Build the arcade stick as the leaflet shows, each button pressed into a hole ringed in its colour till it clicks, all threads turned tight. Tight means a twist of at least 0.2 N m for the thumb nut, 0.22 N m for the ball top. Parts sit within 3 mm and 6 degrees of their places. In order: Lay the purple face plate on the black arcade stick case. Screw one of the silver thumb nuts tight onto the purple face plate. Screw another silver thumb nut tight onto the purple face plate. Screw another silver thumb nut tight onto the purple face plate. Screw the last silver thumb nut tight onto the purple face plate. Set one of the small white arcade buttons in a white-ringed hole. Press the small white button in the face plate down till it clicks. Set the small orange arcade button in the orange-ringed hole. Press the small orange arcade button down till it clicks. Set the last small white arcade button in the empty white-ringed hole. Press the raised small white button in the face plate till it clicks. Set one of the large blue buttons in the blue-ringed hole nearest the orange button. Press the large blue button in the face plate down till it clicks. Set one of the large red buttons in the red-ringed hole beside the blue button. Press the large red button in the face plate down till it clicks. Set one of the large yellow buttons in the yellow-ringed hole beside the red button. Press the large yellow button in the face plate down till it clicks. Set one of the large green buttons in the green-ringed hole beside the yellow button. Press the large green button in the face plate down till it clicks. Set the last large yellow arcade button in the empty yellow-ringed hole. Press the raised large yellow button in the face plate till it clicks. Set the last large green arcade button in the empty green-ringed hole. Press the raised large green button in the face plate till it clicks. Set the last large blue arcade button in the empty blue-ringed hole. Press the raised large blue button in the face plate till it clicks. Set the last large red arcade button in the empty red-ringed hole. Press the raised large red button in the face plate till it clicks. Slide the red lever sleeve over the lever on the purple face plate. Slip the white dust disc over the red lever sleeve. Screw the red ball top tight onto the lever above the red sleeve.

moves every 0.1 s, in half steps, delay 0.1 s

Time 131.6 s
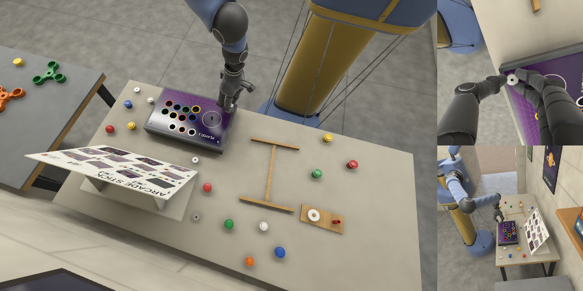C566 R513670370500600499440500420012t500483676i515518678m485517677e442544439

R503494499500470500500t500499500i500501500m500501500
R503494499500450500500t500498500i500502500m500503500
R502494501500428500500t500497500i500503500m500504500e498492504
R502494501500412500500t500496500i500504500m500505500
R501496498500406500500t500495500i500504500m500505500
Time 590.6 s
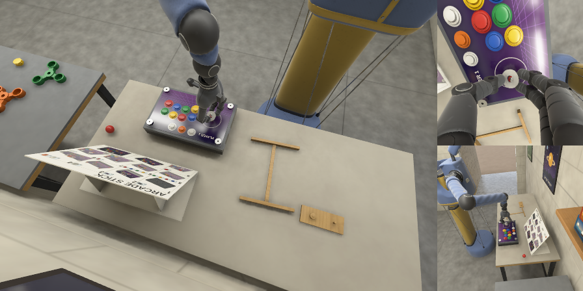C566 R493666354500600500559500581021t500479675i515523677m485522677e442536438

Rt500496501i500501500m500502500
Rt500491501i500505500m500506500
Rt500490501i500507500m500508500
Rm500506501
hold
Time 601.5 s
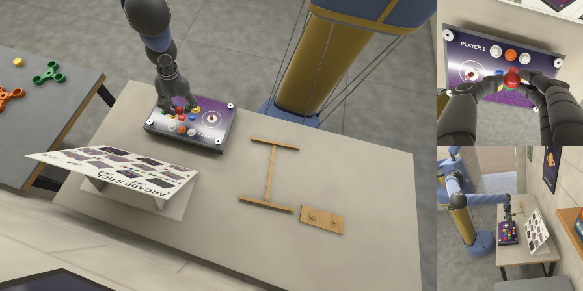C566 R471655354498600500400498507024t500477676i515525678m485523678e441527449

R607500506502466496500e504500467
R587502506501470498500e504502467
R572504506501472498500e502500470
R555508505501478498500
R534512502501484498500
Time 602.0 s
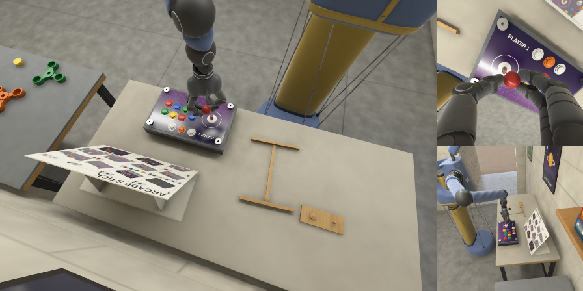C566 R492657355499600500402499481024t500477676i515525678m485523678e442527439

R519512502499488497500
R508508501
R504502502
hold
hold
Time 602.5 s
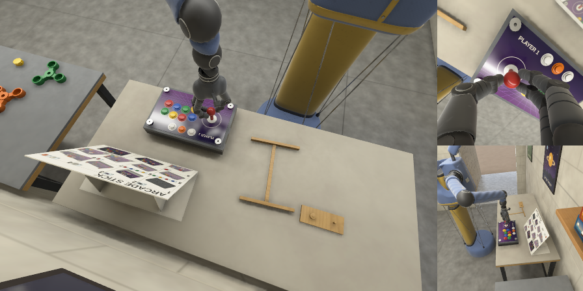C566 R494659355500600500403500475024t500477676i515525678m485523678e442528439

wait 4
R503498503
hold
R504500502
hold
hold
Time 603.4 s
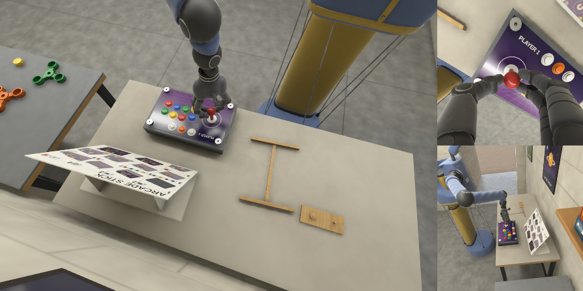C566 R494660355500600500403500476024t500477676i515525678m485523678e442528439

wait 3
R504500502
R504502502
R504504502
R502504501
R502504501
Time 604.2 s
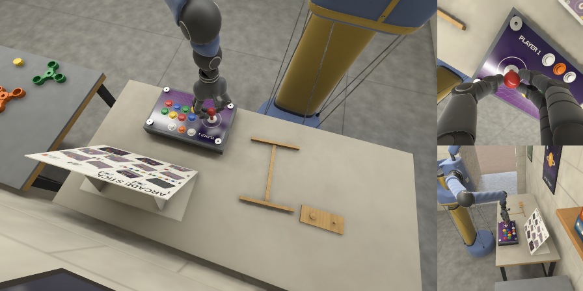C566 R494661355500600500403500476024t500477676i515525678m485523678e442529438

R504496502
hold
hold
hold
hold
hold
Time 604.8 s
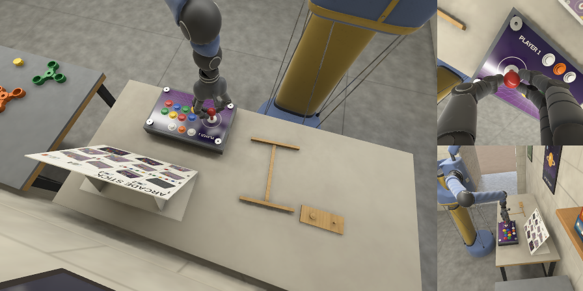C566 R494661355500600500403500476024t500477676i515525678m485523678e442529438

R502498501t500506498i500495499m500495499
hold
R502500501
R502502501
R502496501t500507498i500494499
hold
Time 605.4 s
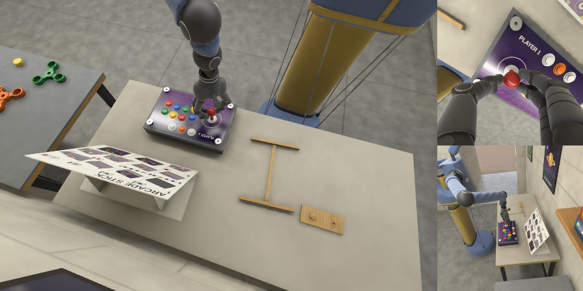C566 R494661355500600500403500476024t500477676i515525678m485523678e442529438

Rm500494498
R504498502i500494498
hold
hold
hold
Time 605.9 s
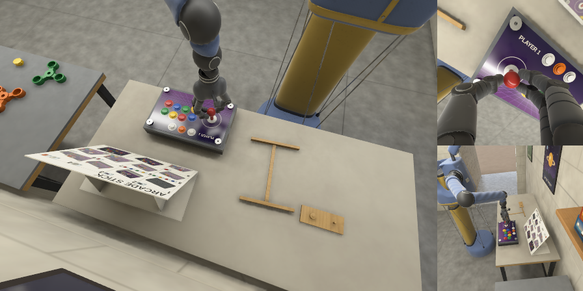C566 R494661355500600500403500476024t500477676i515525678m485523678e442529439

R504498502t500506498i500495499m500496499
hold
hold
R503498503
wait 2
R502498501
